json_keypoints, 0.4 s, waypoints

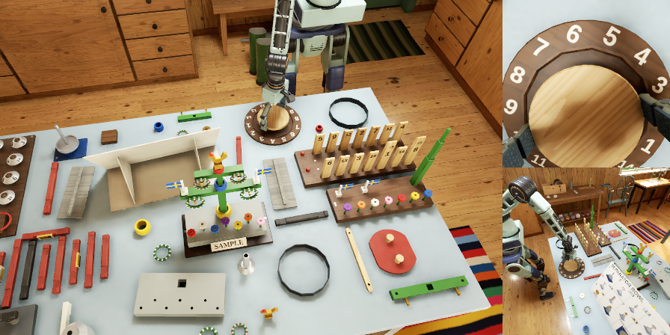R 404 -289 10, 0 0 -100, 70 -72 0, 128. Base. Camera 1403 -585 1108, -57 12 -81, 20 98 0
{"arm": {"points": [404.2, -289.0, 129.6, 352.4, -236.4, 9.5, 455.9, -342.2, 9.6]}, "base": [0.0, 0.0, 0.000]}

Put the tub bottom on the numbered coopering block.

{"arm": {"points": [404.9, -289.1, 119.0, 350.0, -233.1, -1.3, 460.5, -346.0, -0.6]}, "base": [-0.1, 0.0, 0.000]}
